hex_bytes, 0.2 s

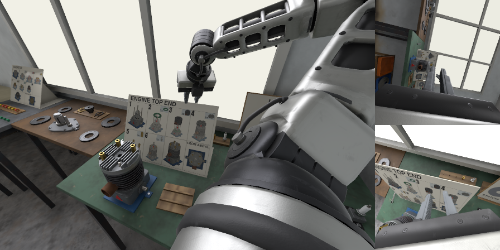R 14 219 487, -12 85 51, 98 3 18, 27. L -516 307 -104, 16 0 99, 0 -100 0, 13. Base. Head -60 34. Camera 526, 0 57 82, 100 0 0

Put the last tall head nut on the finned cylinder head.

8D893A7F67B48124D2C04800800800800800800E28800800800800800
